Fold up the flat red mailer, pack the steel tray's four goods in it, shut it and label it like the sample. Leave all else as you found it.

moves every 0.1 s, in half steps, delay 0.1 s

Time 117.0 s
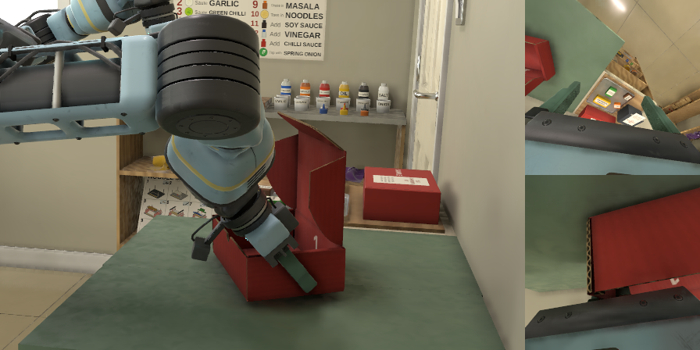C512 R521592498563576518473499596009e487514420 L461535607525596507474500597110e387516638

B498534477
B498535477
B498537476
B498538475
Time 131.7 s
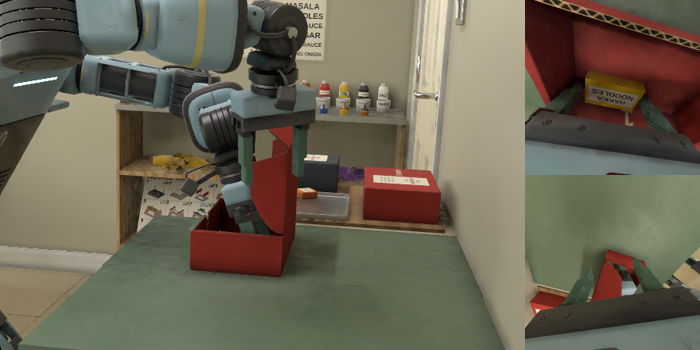C512 R507556510504599517409510460070e436504465 L506594542534594496512500599101e468538619

L436432517500500500497
L423432530e509462537
L427440543
L454462570501498504497
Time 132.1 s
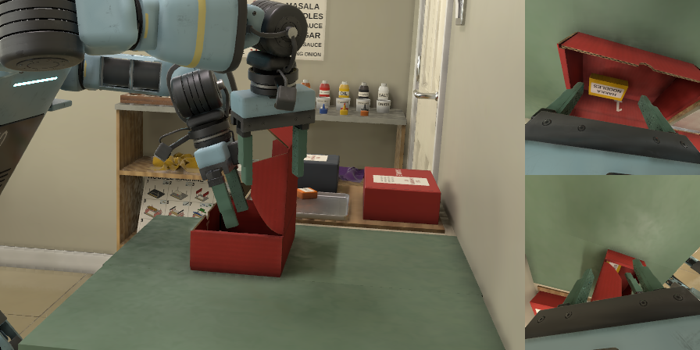C512 R507556510504599517409510460070e436504465 L493579547534594495512500599098e470531625

L489484600
L511500620501498504497e497500614
L518504626501500504500e488500625
L517504624501500504497e478500622
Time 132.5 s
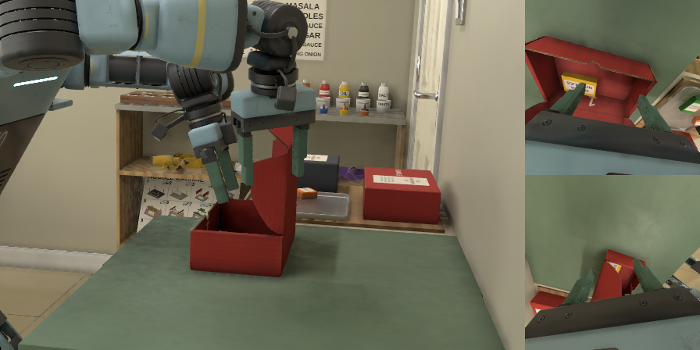C512 R507556510504599517409510460070e436504465 L490576568533594496511500599092e470529644

L519504624502498506500e470502616
L524506620502498506497e462502610
L528510619502498506500e457504599
L535512615500496508497e454504589
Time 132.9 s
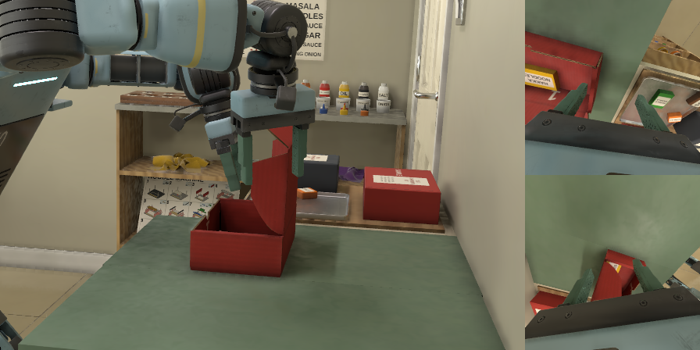C512 R507556510504599517409510460070e436504465 L494577594529596496511500599086e464530669

L543516614501496510500e456506574
L548518611501496510497e458504563
L550518610503496510500e463502551
L534512577502496508497
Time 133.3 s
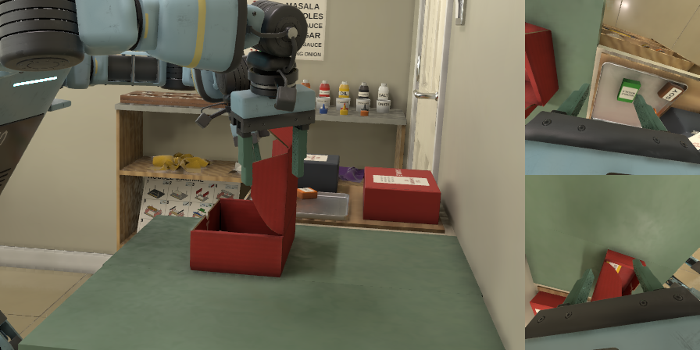C512 R507556510504599517409510460070e436504465 L503581619523597497508501600080e454531686

L514506533
L503502503500500500497
L499500498
L500500500500500500497
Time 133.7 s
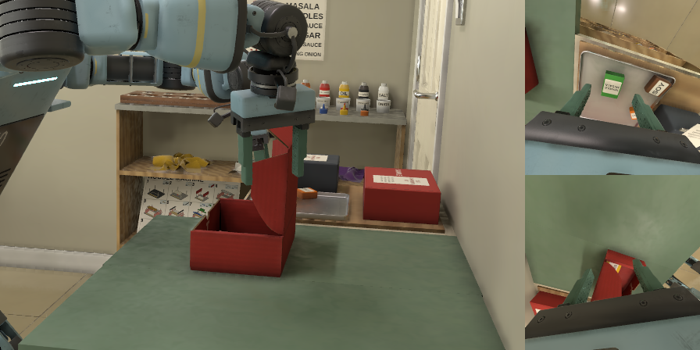C512 R507556510504599517409510460070e436504465 L506582626520598498507501600074e451531690

L500502500
L508518498502500499497
L517536495
L517544495500502500497
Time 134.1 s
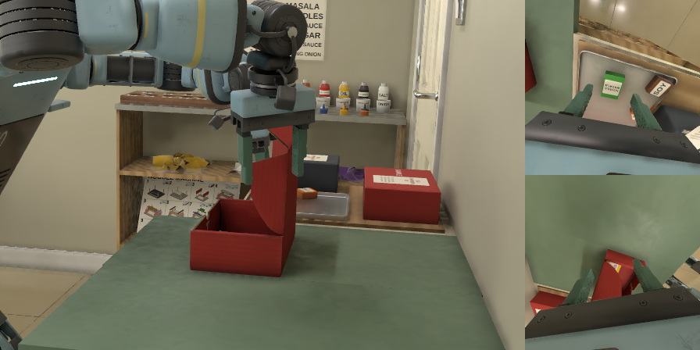C512 R507556510504599517409510460070e436504465 L507584626520598499507500600068e451532689

L513540496
L508532498500500500497
L504524499
L500516500500500500497
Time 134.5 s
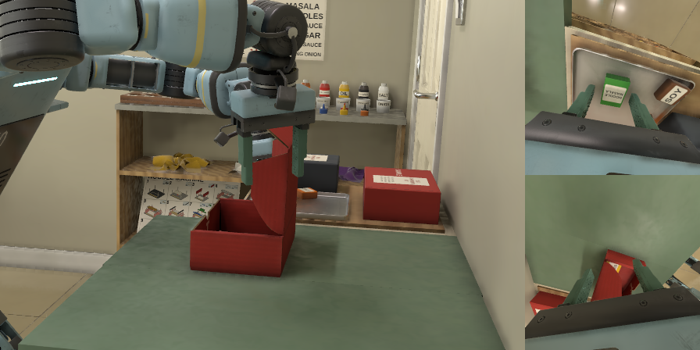C512 R507556510504599517409510460070e436504465 L510592625520598499508500600062e453535687

hold
L500500500500500500497
hold
L500500500500500500497
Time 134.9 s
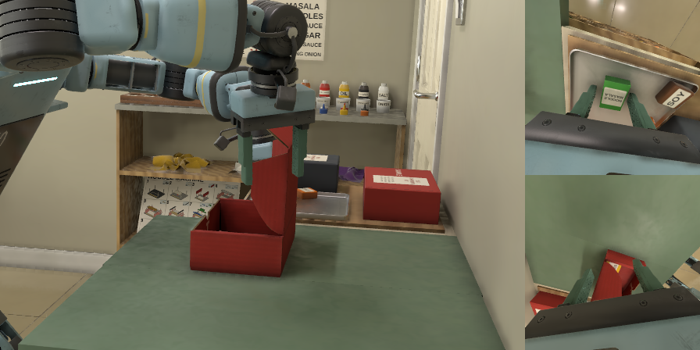C512 R507556510504599517409510460070e436504465 L510594625520598499508500600056e452536687

hold
L500500500500500500497
hold
L500500500500500500497
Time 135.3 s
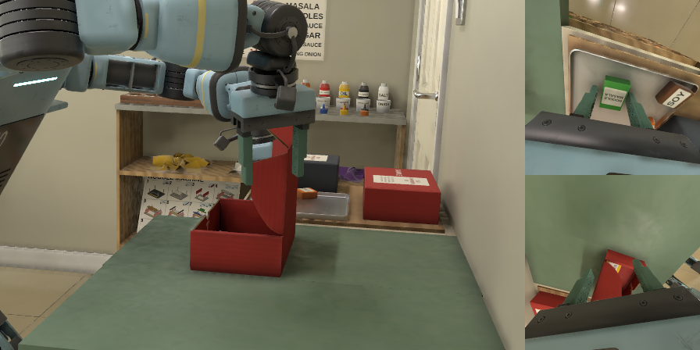C512 R507556510504599517409510460070e436504465 L510594625520598499508500600050e453536687

hold
L500500500500500500497
hold
L500500500500500500497
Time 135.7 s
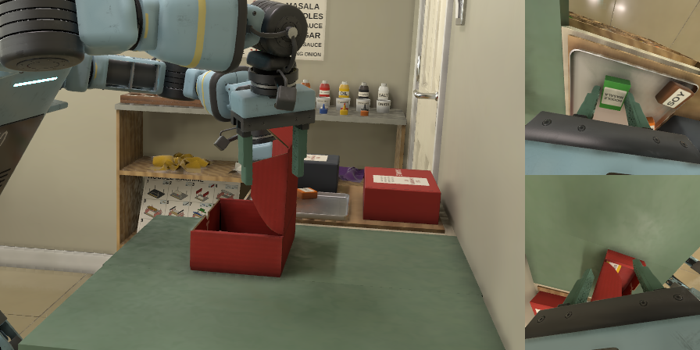C512 R507556510504599517409510460070e436504465 L510594625520598499508500600044e453536687

hold
L500500500500500500497
hold
L500500500500500500497
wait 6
L500498500
hold
hold
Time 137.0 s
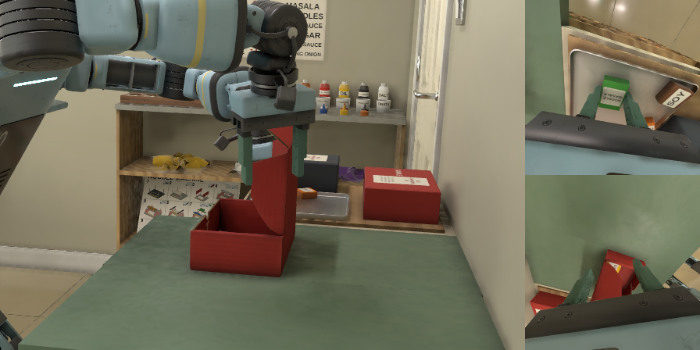C512 R507556510504599517409510460070e436504465 L510594625520598499508500600039e453536687

hold
L496468495
L491436484499502498500e504470499
L477426459e514466485
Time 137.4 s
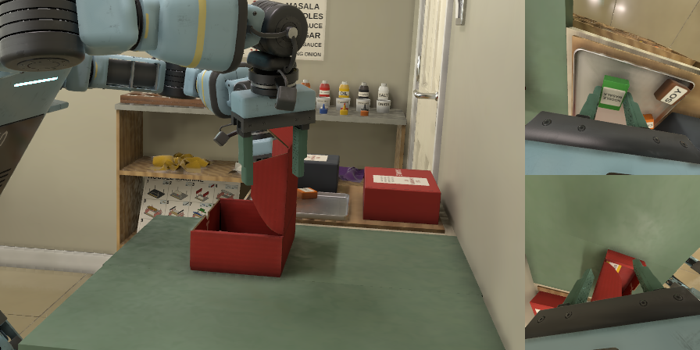C512 R507556510504599517409510460070e436504465 L510589624520598498508500600039e453535687

L459440433500504500500e522476470
L447460409e532488455
L443478396500504500500e537490443
L445492389e542494425
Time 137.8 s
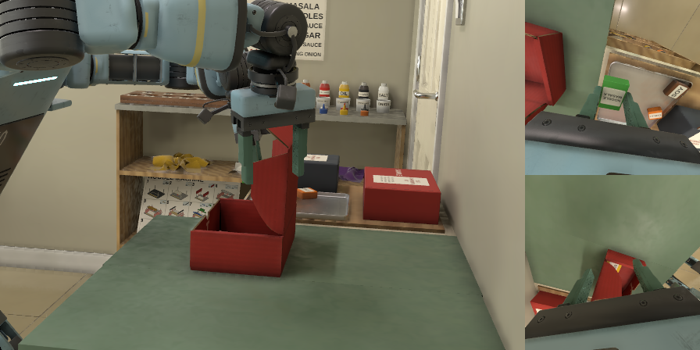C512 R507556510504599517409510460070e436504465 L501578609521598498510500599039e457530682

L454490384500504500500e542494412
L466496381e541498400
L476502380e536500391
L487508389e526504394
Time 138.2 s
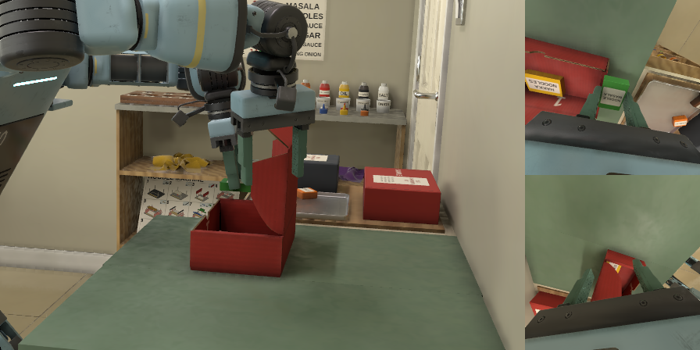C512 R507556510504599517409510460070e436504466 L492577584521598498513500599039e466529663

L499520408e516510414
L517546447e506524446
L532568480e500534479
L529572500
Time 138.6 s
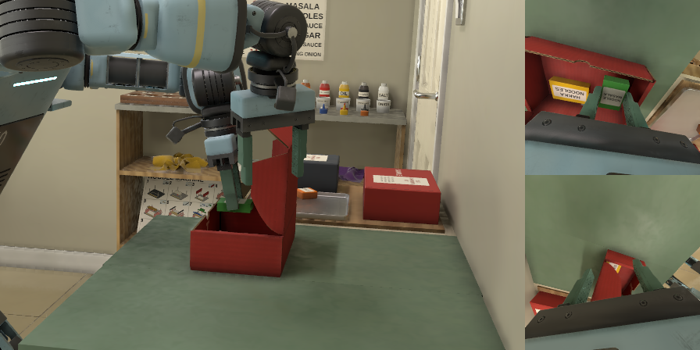C512 R507556509504599517409510460070e436504465 L494583567521598498512499599039e470531645

L520564502
L508548500
L504532499
L500514500
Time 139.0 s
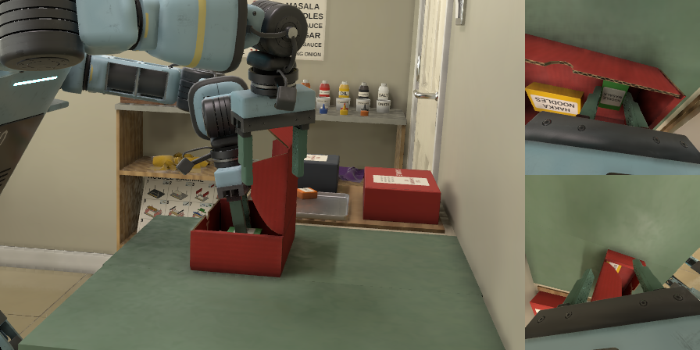C512 R507556510504599517409510460070e436504465 L497596567521598498513500599039e470538644

hold
hold
L500500500
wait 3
L500500500500500500512
